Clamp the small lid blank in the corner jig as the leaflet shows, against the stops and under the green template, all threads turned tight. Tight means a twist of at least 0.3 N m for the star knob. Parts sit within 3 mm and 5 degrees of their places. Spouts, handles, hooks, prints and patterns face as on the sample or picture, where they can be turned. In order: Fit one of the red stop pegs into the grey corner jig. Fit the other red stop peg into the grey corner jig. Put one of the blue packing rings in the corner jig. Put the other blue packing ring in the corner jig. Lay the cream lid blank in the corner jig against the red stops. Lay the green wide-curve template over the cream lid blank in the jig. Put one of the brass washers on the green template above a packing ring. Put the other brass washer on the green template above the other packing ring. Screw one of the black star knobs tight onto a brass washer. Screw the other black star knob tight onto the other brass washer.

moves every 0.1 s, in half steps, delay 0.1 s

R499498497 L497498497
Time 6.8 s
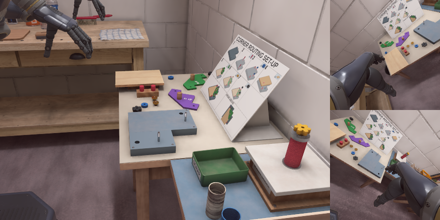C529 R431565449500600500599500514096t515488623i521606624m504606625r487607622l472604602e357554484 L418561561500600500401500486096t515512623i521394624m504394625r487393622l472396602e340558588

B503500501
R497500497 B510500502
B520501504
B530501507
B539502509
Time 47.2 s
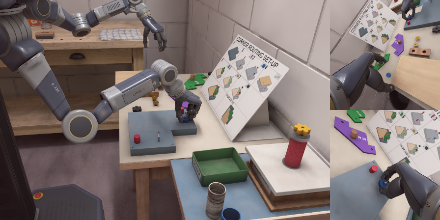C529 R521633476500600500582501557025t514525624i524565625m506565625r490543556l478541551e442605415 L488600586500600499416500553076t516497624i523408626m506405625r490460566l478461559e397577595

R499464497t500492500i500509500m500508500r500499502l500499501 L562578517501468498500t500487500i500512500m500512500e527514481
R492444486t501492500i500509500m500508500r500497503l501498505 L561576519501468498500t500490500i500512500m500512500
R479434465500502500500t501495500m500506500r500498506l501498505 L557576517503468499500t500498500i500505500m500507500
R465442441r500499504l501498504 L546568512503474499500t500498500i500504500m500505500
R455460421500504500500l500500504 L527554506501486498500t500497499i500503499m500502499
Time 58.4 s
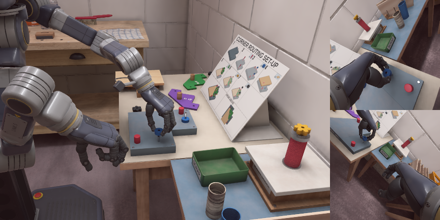C529 R466606379500600500592500540044t514517624i524576625m506576625r490540566l478539560e405612395 L497625443500600500410500544022t515472624i524436625m506435625r490457556l478458551e440580526

hold
L499500502
L499510502
L497518501
L496522502
L496522502
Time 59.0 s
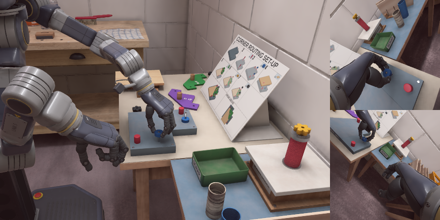C529 R466606379500600500592500540044t514517624i524576625m506576625r490540566l478539560e405612395 L497627443500600500410500544022t515472624i524436625m506435625r490457556l478458551e440581526

L499522502
L499520502
L496512502
hold
hold
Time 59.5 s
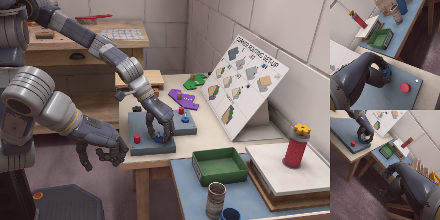C529 R466606379500600500592500540044t514517624i524576625m506576625r490540566l478539560e405612395 L497633443500600500410500544021t515472624i524436625m506435625r490457556l478458551e438584526

hold
Rt501503500i500499500m500499500 L499498502t500494499i499503499m500503499
Rt501507499i500497500m500497499r500500498l501501498 L499498502500498500500t500501500i500501500m500501500
Rt500502500i500499500m500499500r500501500l501500500 Lt500501500i500499500m500498500
R498496503t500505500i500497500m500497500r500500499l500500499 L497494501500502500500t500502500i500497500m500497500
R503484515t500498500i500501500m500501500r500500501l500500501 L497476501t500503500i500496500m500496500e508486502
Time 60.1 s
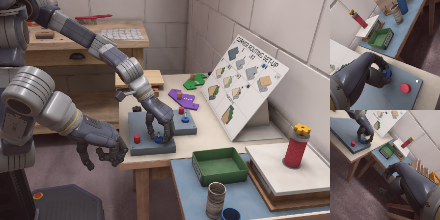C529 R466606379500600500592500540037t515522624i524574625m506574625r490540565l479539559e405612395 L497633443500600500410500543024t515474625i524435626m506435625r490457556l478458551e438584525

R509476533500498500500t500498500i500501500m500501500e505492487 L497454505t500507500i500492500m500493500r500501502l500501501e512480507
R521482560500496500500i500501500e508498498 L493440528500496500500r500503503l500500503e509484524
R530492584501494498500e508502507 L489438551500492500500t500504500r500502506l500501504e505492544
R534498598501494498500e507504508 L486454577500488500500r500501504e498504561
R533500599498494499500e511502509 L483474594500486500500l501503504e486514573
